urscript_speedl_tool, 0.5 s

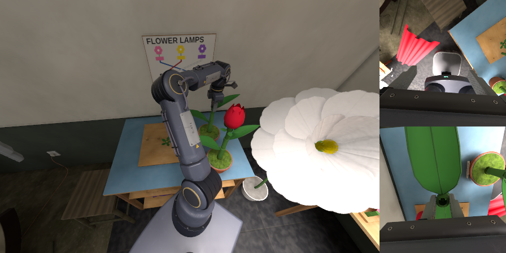R 141 486 581, 0 100 0, 14 0 -99, 26. L -440 267 94, 0 100 0, 57 0 82, 110. Base. Head -55 48. Camera 804, 0 75 66, 100 0 0

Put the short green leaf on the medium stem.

speedl(in_tool([-0.001, 0.001, 0.024, 0.00, 0.00, 0.00]), a=5) # right
rq_move(214) # right
speedl(in_tool([0.000, 0.000, 0.000, 0.00, 0.00, 0.00]), a=5) # left
rq_move(0) # left
set_base([0.000, 0.000, 0.000])
set_head([0.00, 0.00])
